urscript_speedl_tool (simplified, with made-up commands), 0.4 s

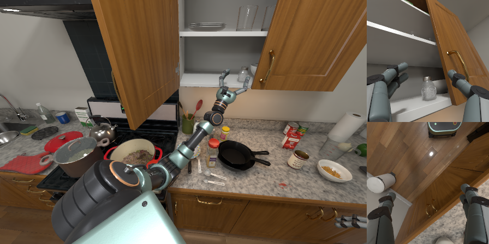R 614 562 115, 0 100 0, -64 0 77, 126, tips 0 -75 146, 12 74 147, -12 74 147. L 255 165 622, 50 -67 55, 82 17 -54, 79, tips 0 49 145, 12 -48 146, -12 -47 146. Camera 1643, 0 57 82, 100 0 0

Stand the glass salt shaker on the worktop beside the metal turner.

right: speedl(in_tool([0.000, 0.000, 0.000, 0.00, 0.00, 0.00]), a=5)
right: rq_move(0)
right: set_thumb([0.000, 0.000, 0.000])
right: set_index([0.000, 0.000, 0.000])
right: set_middle([0.000, 0.000, 0.000])
left: speedl(in_tool([-0.023, 0.010, 0.041, -0.26, -0.16, -0.10]), a=5)
left: rq_move(94)
left: set_thumb([0.000, 0.000, 0.000])
left: set_index([0.000, 0.000, 0.000])
left: set_middle([0.000, 0.000, 0.000])
